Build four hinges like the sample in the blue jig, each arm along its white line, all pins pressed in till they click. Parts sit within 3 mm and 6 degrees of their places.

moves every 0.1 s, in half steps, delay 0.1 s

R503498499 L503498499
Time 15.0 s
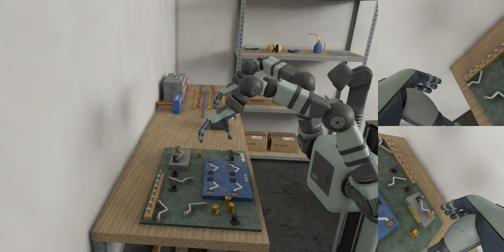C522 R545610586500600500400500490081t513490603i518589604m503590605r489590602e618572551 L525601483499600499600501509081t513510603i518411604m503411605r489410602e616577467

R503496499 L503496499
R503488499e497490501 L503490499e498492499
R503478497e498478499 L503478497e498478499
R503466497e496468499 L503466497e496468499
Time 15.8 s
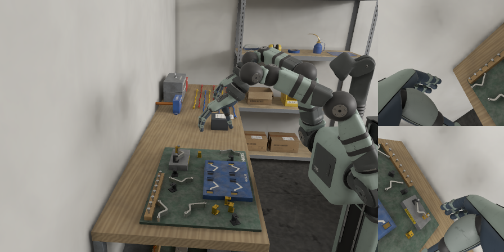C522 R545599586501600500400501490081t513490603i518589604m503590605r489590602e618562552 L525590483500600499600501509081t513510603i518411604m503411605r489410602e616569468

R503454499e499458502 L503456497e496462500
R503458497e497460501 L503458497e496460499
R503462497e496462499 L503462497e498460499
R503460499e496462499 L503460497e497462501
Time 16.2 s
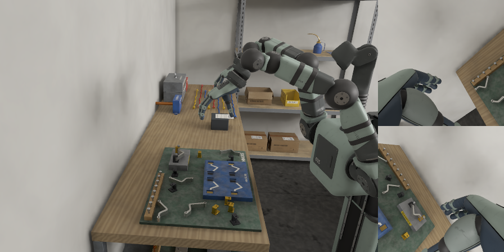C522 R545588586501600500400501490081t513490603i518589604m503590605r489590602e619551552 L525579483500600499600500509081t513510603i518411604m503411605r489410602e615557468

R503460499e496462500 L503460499e496462500
R503458499e497460501 L503458499e496462500
R503456497e497460501 L503458499e496462500
R503458497e498460499 L503458497e496460499
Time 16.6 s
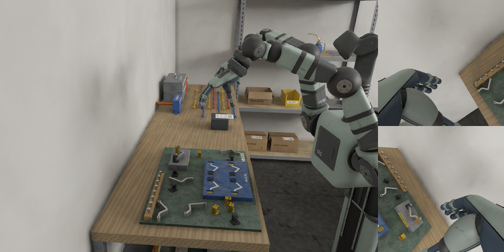C522 R545581586501600500400501490081t513490603i518589604m503590605r489590602e618544552 L525571483500600499600500509081t513510603i518411604m503411605r489410602e615551468

R503460497e496460499 L505460498e496460499
R503456497e497458501 L505456498e496460500
R503456499e497458501 L503456499e496460500
R503458499e497460501 L503458499e497460501
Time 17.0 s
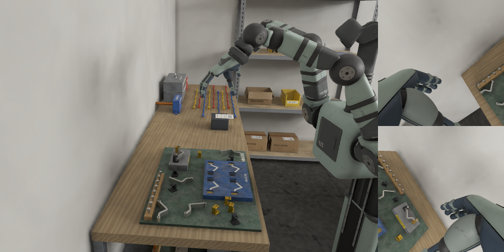C522 R545570586501600500400501490081t513490603i518589604m503590605r489590602e619532552 L525561483500600499600501509081t513510603i518411604m503411605r489410602e615539468

R503458499e496460500 L503460497e498462499
R503458499e497460501 L503460497e496462500
R503456497e497460501 L503458497e496462500
R503458497e496460499 L503458497e496460500
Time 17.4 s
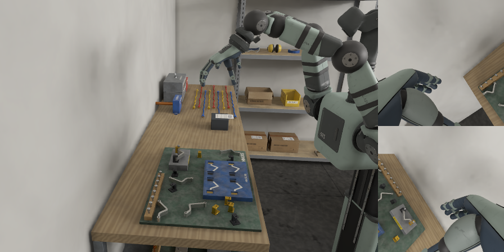C522 R545562586501600500400501490081t513490603i518589604m503590605r489590602e618526552 L525553483500600499600500509081t513510603i518411604m503411605r489410602e615532468

R503468497e494462493 L505466498e498458495
R503480497e494472493 L503480499e498468495
R503488499 L503490497e499486497
hold
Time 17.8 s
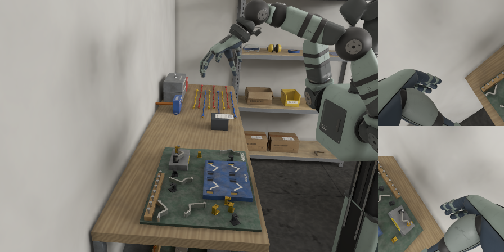C522 R545556586501600500400500490081t513490603i518589604m503590605r489590602e618517551 L525547483500600499600500509081t513510603i518411604m503411605r489410602e616523467

L503498499
hold
hold
hold
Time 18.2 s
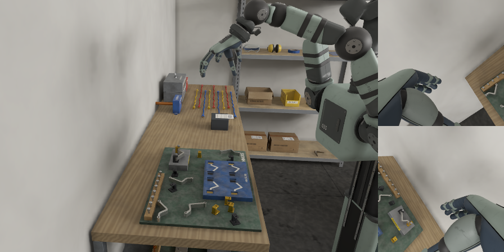C522 R545556586501600500400501490081t513490603i518589604m503590605r489590602e618517551 L525547483500600499600500509081t513510603i518411604m503411605r489410602e616523467

B502502506
B507507520
B513514537
B518520551
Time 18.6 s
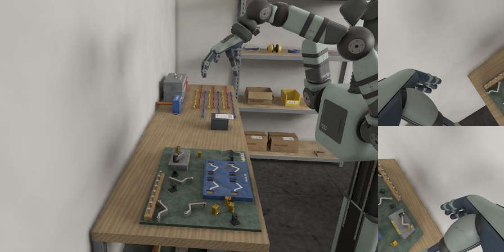C522 R540556578500600499401500485081t513490603i518589604m503590605r489590602e613517545 L525547474499600499599501515081t513510603i518411604m503411605r489410602e616523461

B522523561
B523524564
B522525564
B519522556
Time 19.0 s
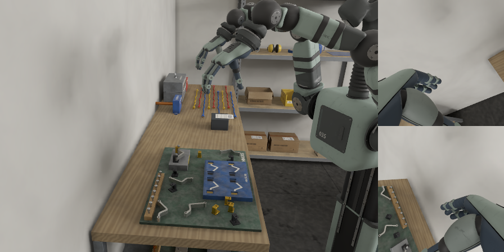C522 R521557542501600500405501468081t513490603i518589604m503590605r489590602e602518529 L524548437500600500595500531081t513510603i518411604m503411605r489410602e617523446

B515516543
B510511529
B504505513
hold
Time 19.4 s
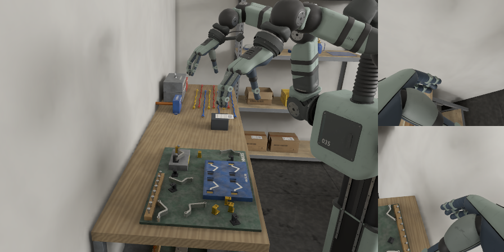C522 R515556518501600500410501457081t513490603i518589604m503590605r489590602e595517512 L530547415500600500591501542081t513510603i518411604m503411605r489410602e621523432

hold
hold
hold
hold
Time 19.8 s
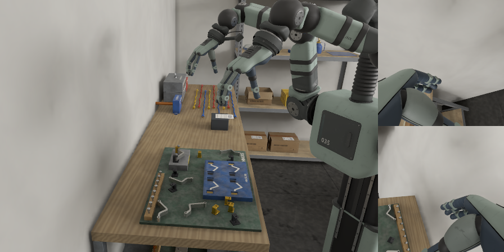C522 R515556521501600500409500458081t513490603i518589604m503590605r489590602e595517512 L530547417500600499591501542081t513510603i518411604m503411605r489410602e621523432

hold
hold
hold
hold
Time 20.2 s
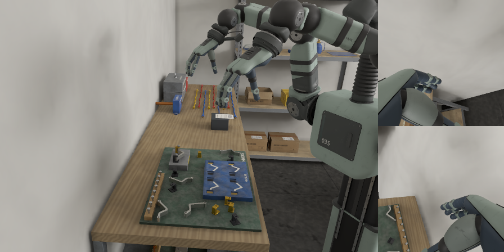C522 R514556520501600500410501457081t513490603i518589604m503590605r489590602e594517512 L530547416500600499591500542081t513510603i518411604m503411605r489410602e621523432

hold
Ri499500500m500494500r500499500
Ri497500500m500472495r500483501
Ri496500500m501453477r501456489 L503500497
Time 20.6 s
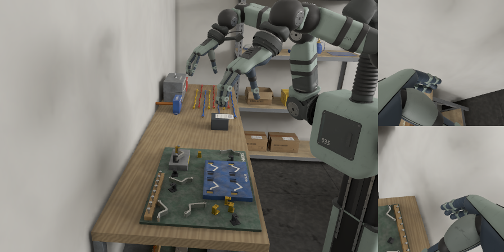C522 R514556520501600500410501457081t513490603i517589604m503580605r489586603e594517512 L530547416500600499591500542081t513510603i518411604m503411605r489410602e621523432

Ri496500500m502457463r502447464
Rm502476466r502464455
Rm501492481r501487465
hold
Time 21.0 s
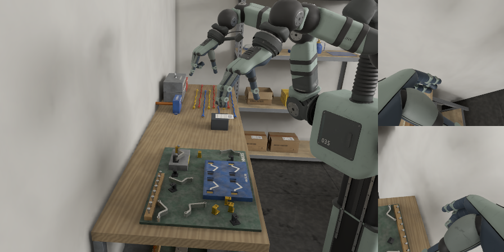C522 R514556520501600500410501457061t513490603i513588604m505538569r491534565e594517512 L530547416500600499591500542081t513510603i518411604m503411605r489410602e621523432

Rm500499495r500500495
R503500499t500501501i500498501
R499512502500502500500t500505501i500495501e499500497
R496530509500504500500t500508501i500492501e500500496
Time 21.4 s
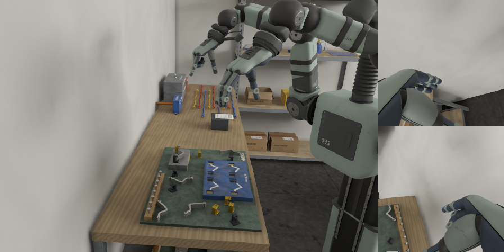C522 R514558520501600500409501458058t513491604i513585605m505536562r491534556e594517512 L530547416500600499591501542081t513510603i518411604m503411605r489410602e621523432

R492554516500508500500t500511501i500490500e490508486
R486576525500512500500t500510501i500490500
R480592529502514501500i500490500
R478596530502514501500t500506499i500489500
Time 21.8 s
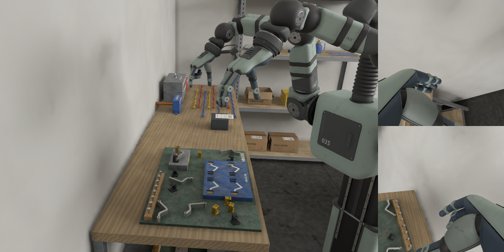C522 R511573525501600500406501465039t513503605i513573605m505536562r491534556e590520508 L530547416500600499591501542081t513510603i518411604m503411605r489410602e620523432

R480596531500514500500t500508499i500489500
R482596531500514500500t500509500i500496500
R483596532502514501500t500509500i500496500
R482596531502514501500t500501500i500498500e439534498
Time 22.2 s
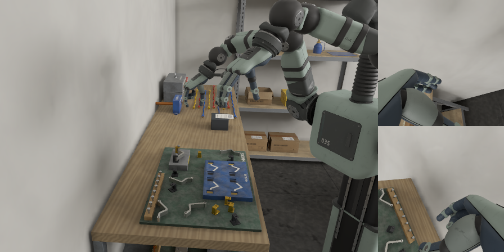C522 R506592531501600500403501474027t513511605i513564606m505536562r491534556e583523506 L530547416500600499591500542081t513510603i518411604m503411605r489410602e620523432

R480594529499514502500t500511498i501484497m500500499r500500499e437538502
R480596531499514502500t500500499i500499500m500500501r501500500e435542507
R480596531500514500500t500503500i500501500m500500501r501500500
R480594529500514500500t499501501i499506501m500500501r500500501
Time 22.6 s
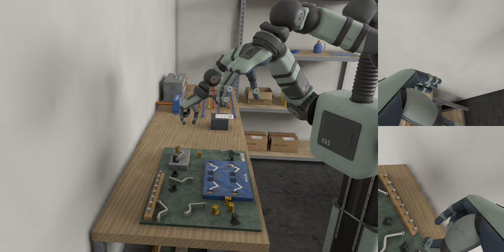C522 R500616539501600500401501486019t513516604i513559605m505536563r492534555e566534508 L530547416500600499591500542081t513510603i518411604m503411605r489410602e621523432

R482596530502514501500t500502500
R482594531502514501500
R480594531499514502500
R480594529499514502500
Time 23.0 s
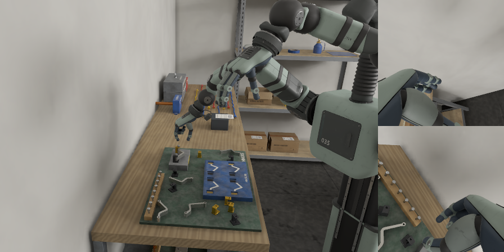C522 R496635546501600500400501495018t513518604i513561605m505536563r492534556e557542511 L530547416500600499591501542081t513510603i518411604m503411605r489410602e621523432

R480594529502514501500e454574514
R480592529502514501500e458578514
R482592530499514502500e462578520
R483588528499514502500
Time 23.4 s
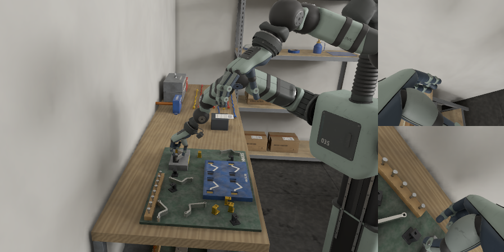C522 R491657552501600500400501506018t513518604i513561605m505536563r492534556e546558515 L530547416500600499591501542081t513510603i518411604m503411605r489410602e621523432

R488572521502510501500
R495554513502506501500
R500528504
hold
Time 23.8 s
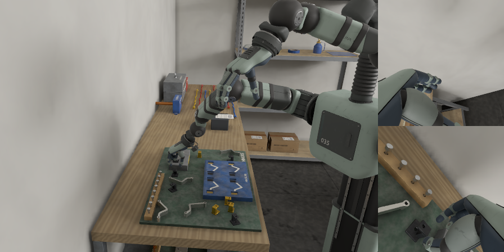C522 R488672557501600500401501513018t513518604i513561605m505536563r492534556e541572520 L529547416500600499591501542081t513510603i518411604m503411605r489410602e621523432

hold
R503496499
hold
R502502501
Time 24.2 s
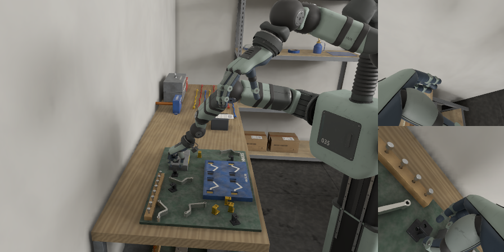C522 R488672556500600500401500512018t513518604i513561605m505536563r492534556e541572520 L530547416500600499591501542081t513510603i518411604m503411605r489410602e621523432

R503508499
R503516499499502502500
R503520499t500501500i500498500
R503516499t500504500i500495500
